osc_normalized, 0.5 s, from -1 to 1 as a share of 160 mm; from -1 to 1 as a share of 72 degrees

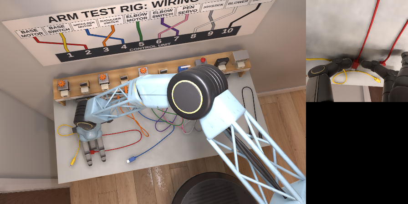R 626 557 10, -6 20 -98, -100 -5 5, 22, tips 0 -25 157, 30 123 158, 0 21 158, -30 123 158. Base. Camera 362 338 1157, 28 -8 -96, -27 -96 0

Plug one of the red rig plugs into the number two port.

[-0.001, 0.001, -0.032, 0.000, 0.000, 0.000, 0.73, 0.000, -0.015, 0.018, 0.000, 0.036, -0.028, 0.000, 0.033, 0.030, 0.000, 0.036, -0.028, 0.000, 0.000, 0.000]
